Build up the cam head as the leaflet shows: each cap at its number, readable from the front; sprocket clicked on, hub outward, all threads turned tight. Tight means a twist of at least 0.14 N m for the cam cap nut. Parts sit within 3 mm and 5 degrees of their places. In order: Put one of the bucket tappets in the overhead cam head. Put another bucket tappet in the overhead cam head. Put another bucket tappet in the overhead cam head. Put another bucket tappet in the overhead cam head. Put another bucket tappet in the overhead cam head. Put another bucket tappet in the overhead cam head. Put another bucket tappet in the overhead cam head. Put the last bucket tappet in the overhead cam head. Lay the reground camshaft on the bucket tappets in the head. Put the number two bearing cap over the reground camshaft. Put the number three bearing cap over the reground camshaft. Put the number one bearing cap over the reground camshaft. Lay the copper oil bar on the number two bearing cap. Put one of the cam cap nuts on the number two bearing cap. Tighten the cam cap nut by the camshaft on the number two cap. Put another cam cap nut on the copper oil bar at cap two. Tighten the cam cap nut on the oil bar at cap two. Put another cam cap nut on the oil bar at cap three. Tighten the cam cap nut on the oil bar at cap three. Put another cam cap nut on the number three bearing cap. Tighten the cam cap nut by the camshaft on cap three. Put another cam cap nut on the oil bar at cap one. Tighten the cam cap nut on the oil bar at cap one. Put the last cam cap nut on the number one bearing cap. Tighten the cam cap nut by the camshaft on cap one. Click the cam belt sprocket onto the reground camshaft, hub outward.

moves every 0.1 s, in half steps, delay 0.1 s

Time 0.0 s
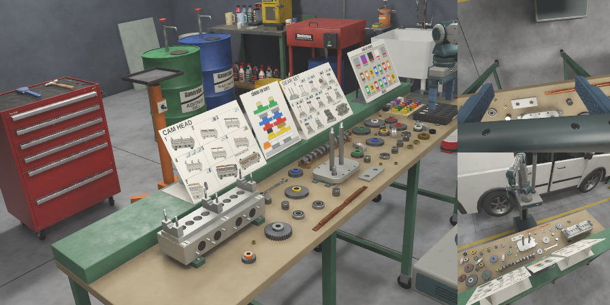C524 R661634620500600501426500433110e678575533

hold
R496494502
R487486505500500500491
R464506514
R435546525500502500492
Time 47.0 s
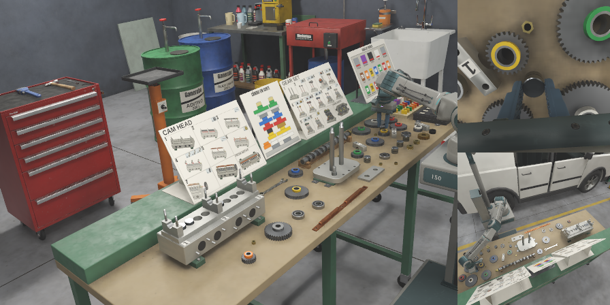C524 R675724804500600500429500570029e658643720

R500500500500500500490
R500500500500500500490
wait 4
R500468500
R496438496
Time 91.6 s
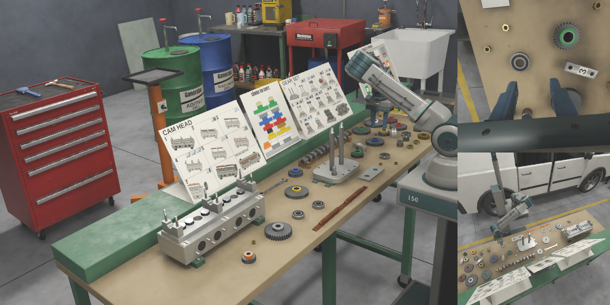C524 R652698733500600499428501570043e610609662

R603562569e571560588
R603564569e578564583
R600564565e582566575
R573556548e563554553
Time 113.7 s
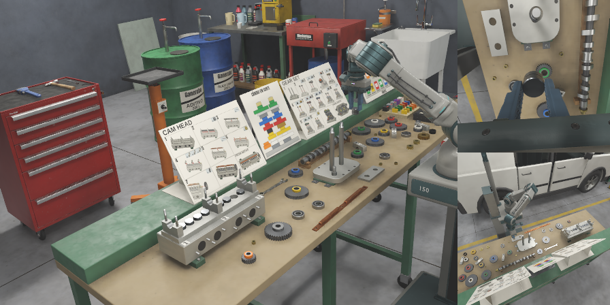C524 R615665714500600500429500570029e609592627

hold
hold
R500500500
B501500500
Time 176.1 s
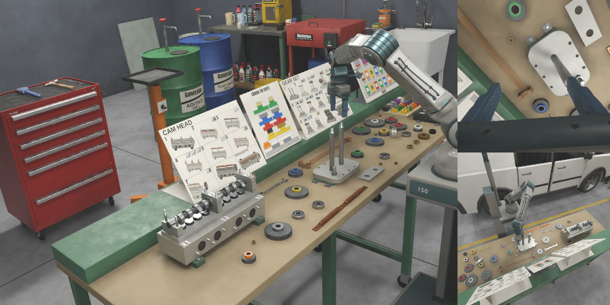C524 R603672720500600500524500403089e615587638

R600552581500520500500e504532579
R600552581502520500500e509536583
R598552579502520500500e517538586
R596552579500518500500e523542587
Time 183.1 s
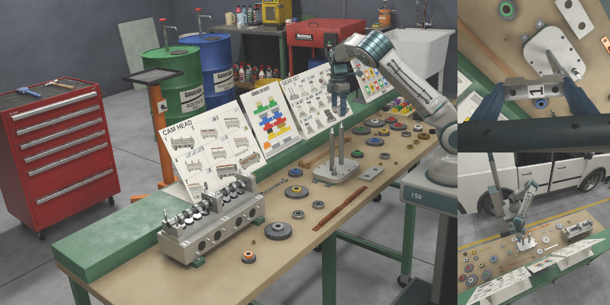C524 R595667709500600500519500402076e605585625

B560500499
B565500498
B569500498
B572500498
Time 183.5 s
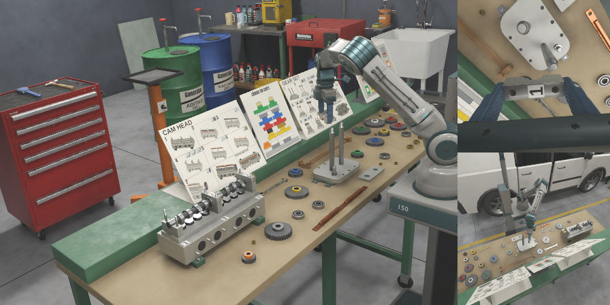C524 R577667691500600500519500402076e586585606

B573500499
B573500499
B571500499
B569500498
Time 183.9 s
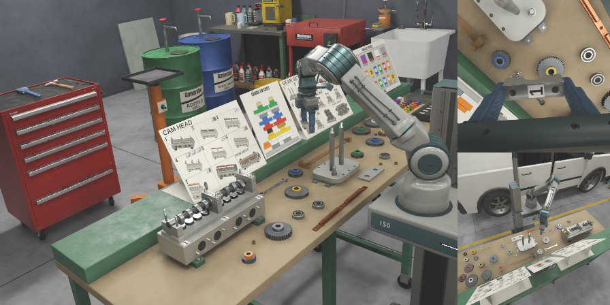C524 R556667669500600500518500402076e565585585

B565500498
B561500498
B554500499
B547500499
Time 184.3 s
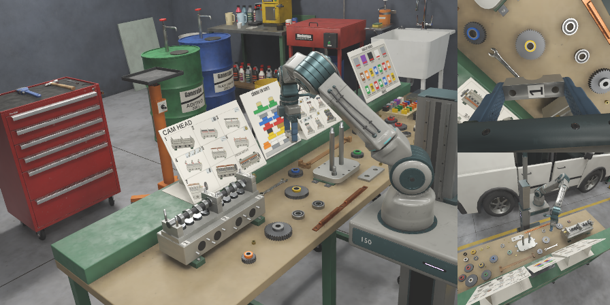C524 R538667651500600500518500402076e547585567

B540500499
B532500500
B522500500
B513500500
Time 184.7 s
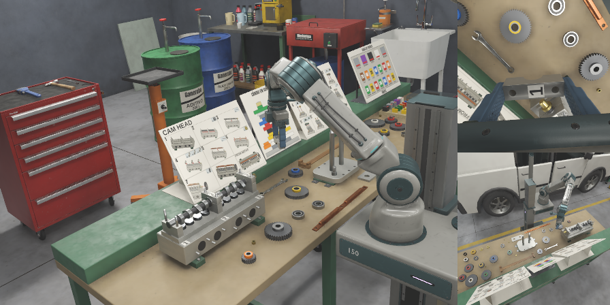C524 R528667641500600500518500402076e537585557

hold
hold
hold
hold
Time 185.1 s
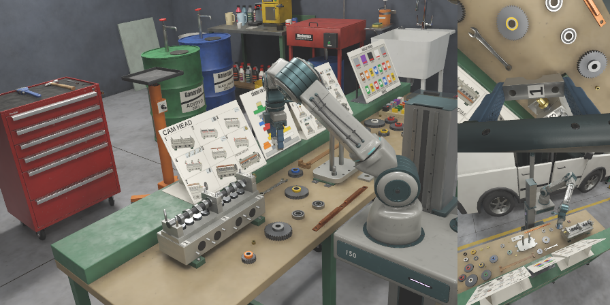C524 R528667641500600500518500402076e536585557

hold
hold
hold
R474502479500494500500
R444506456500490500500
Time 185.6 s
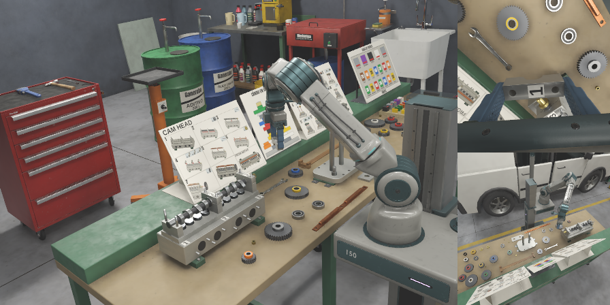C524 R527667641500600500518500402076e536585556

R415508430500484500500e484498446
R398510417500480500500e479502437
R391512412500478500500e479506437
R389512410500480500500e480508442
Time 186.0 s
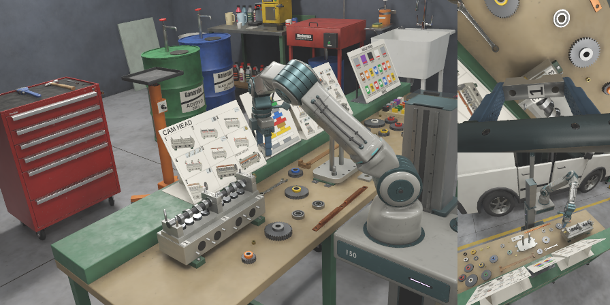C524 R509669626500600500530500405076e532585544

R389510410500480500500e481512448
R389510410500480500500e479516451
R389512410500478500500e477520455
R391512412500478502500e476524461
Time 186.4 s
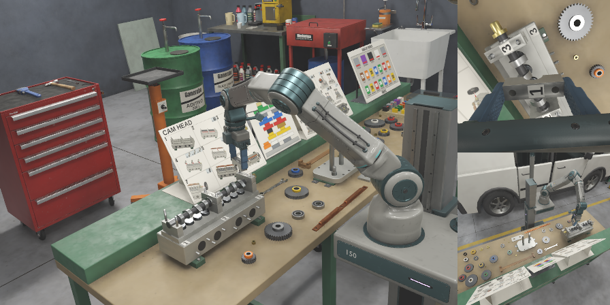C524 R486671607501600500544500410076e528588533

R391512410498478502500e474530465
R391510410498480500500e471536471
R389510410500480500500e469540474
R389512412500478502500e468546478
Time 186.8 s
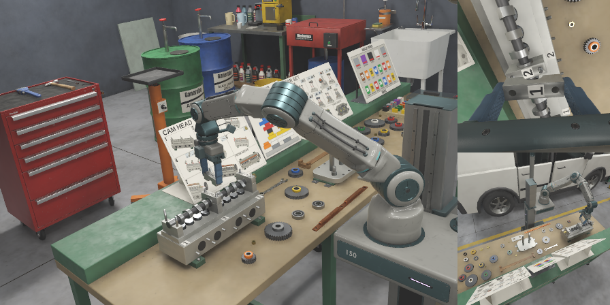C524 R463673588501600500557499418076e522596526

R393512412500478502500
R397512414500480500500
R415508430500484500500
R439506451500488502500
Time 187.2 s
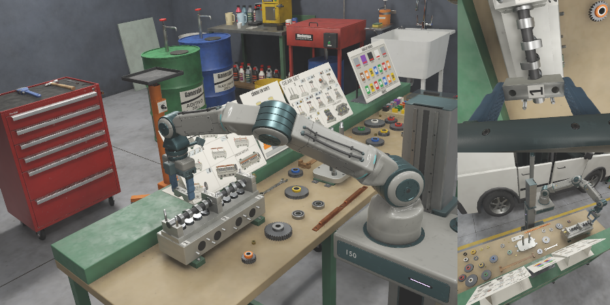C524 R441676570501600500569500427076e515607525

R468502476
hold
hold
hold
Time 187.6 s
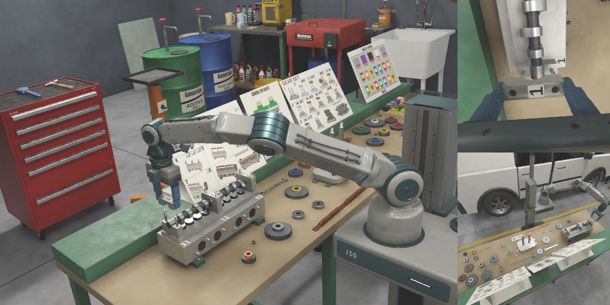C524 R435676565500600500571500430076e513609525

hold
hold
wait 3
R501514492500498500500
R501528486
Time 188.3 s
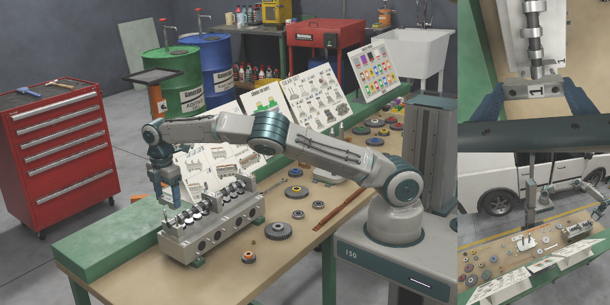C524 R435677565500600500572500430076e513609525

R499532488
R500528496
R500536500e493516493
R500542500e491520491
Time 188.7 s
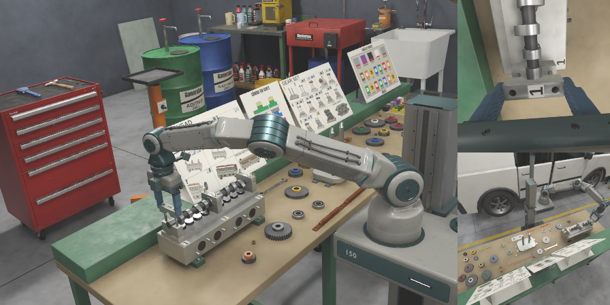C524 R436684563500600500572500430076e513611523

R500542500
R500534500
R500518500
hold
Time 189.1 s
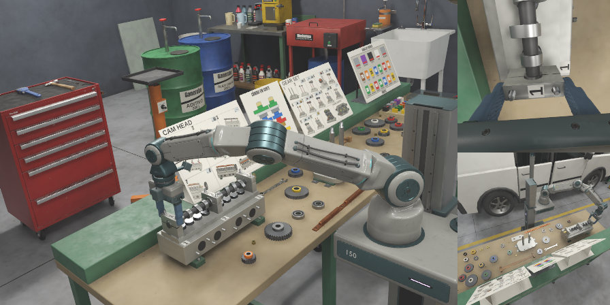C524 R436691563500600500572500430076e511614522

R500502500
hold
R500502500500500500513
R500500500
hold
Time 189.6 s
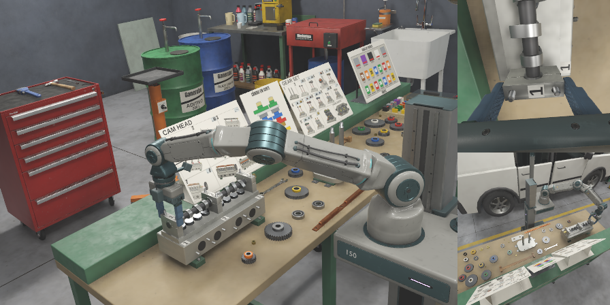C524 R435691563499600500572500430089e511614522

hold
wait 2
R502472502
R510444505500500500494
R536438516
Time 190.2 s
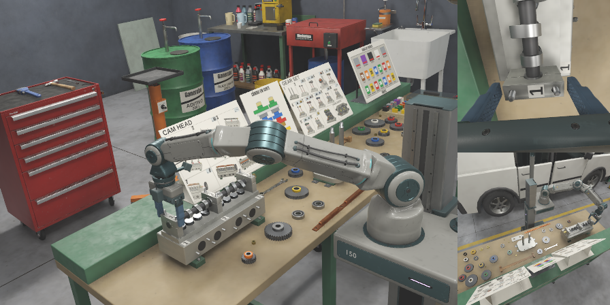C524 R436688563500600500572500430088e513611523

R569456528498500500493
R598476541e546430483
R615490549500500500493e550430483
R623498549e549434491
